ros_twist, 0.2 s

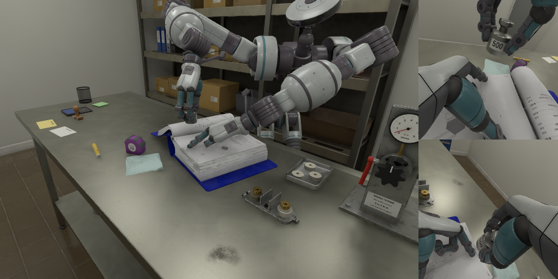R 634 -529 201, 0 1 -100, 95 -31 0, 33, tips 22 32 153, 30 85 154, 5 84 154. L 600 -474 81, -58 -45 -68, -64 76 4, 84, tips 23 15 152, 30 -130 154, 8 -50 80. Camera 1464 -463 477, -91 0 -41, -1 100 1

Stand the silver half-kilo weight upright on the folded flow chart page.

right_twist: {linear: {x: -0.171, y: 0.095, z: -0.081}, angular: {x: 0.00, y: 0.00, z: 0.00}}
right_gripper: {position: 0.018}
right_thumb: {thumb_x: 0.000, thumb_y: 0.000, thumb_z: 0.000}
right_index: {index_x: 0.000, index_y: 0.000, index_z: 0.000}
right_middle: {middle_x: 0.000, middle_y: 0.000, middle_z: 0.000}
left_twist: {linear: {x: 0.000, y: 0.000, z: 0.000}, angular: {x: 0.00, y: 0.00, z: 0.00}}
left_gripper: {position: 0.083}
left_thumb: {thumb_x: 0.000, thumb_y: 0.000, thumb_z: 0.000}
left_index: {index_x: 0.000, index_y: 0.000, index_z: 0.000}
left_middle: {middle_x: 0.000, middle_y: 0.000, middle_z: 0.000}
